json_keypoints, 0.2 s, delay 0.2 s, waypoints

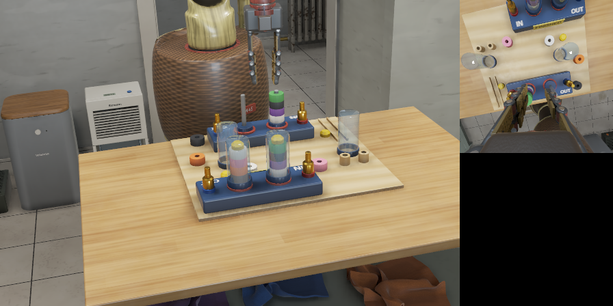R 498 -201 208, 0 -1 -100, -57 -82 1, 40. Base. Camera 1724 -1244 769, -72 54 -44, 62 78 -6
{"arm": {"points": [497.3, -200.0, 327.7, 514.9, -176.4, 207.5, 480.6, -225.8, 207.9]}, "base": [0.0, 0.0, 0.000]}

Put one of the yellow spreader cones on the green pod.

{"arm": {"points": [532.2, -302.9, 313.8, 546.5, -277.9, 193.5, 518.4, -331.2, 194.2]}, "base": [0.3, -0.2, 0.000]}
